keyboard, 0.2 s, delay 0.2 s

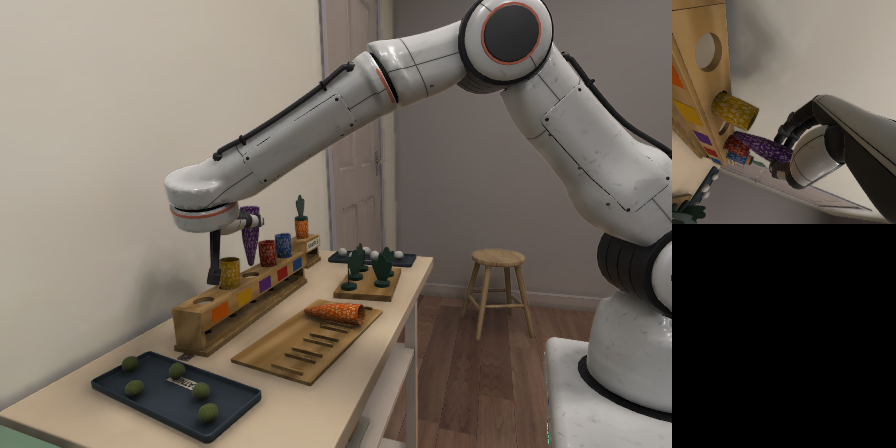R -196 138 791, 42 26 87, -90 -4 44, 31, tips 22 38 176, 34 90 178, 9 92 178, -14 60 80, -31 60 72. Base. Camera 1103, -1 19 98, 100 4 0

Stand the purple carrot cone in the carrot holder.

> a1 x15
